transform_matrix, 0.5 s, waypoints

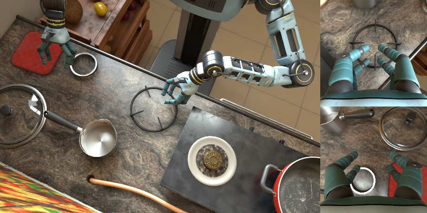R 535 -385 142, 61 14 -78, 21 -98 0, 66, tips 18 -42 131, 19 41 131, -19 41 131, -19 -41 131. L 473 46 103, 45 -45 -77, -70 -72 0, 17, tips 19 17 131, 19 -17 131, -19 -17 131, -19 17 131. Camera 832 128 1041, -31 -10 -94, -41 91 4
right matrix: 0.761 0.212 0.613 0.535 0.163 -0.977 0.135 -0.385 0.628 -0.003 -0.779 0.142; gripper: 0.066; thumb: 0.018 -0.042 0.131; index: 0.019 0.041 0.131; middle: -0.019 0.041 0.131; ring: -0.019 -0.041 0.131
left matrix: 0.552 -0.699 0.455 0.473 -0.538 -0.715 -0.446 0.046 0.637 0.002 -0.771 0.103; gripper: 0.017; thumb: 0.019 0.017 0.131; index: 0.019 -0.017 0.131; middle: -0.019 -0.017 0.131; ring: -0.019 0.017 0.131

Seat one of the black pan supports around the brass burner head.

right thumb: 0.019 -0.042 0.130
left matrix: 0.541 -0.708 0.454 0.468 -0.540 -0.706 -0.457 0.041 0.645 0.002 -0.764 0.090; gripper: 0.018; index: 0.019 -0.017 0.132; middle: -0.019 -0.017 0.132; ring: -0.019 0.017 0.132
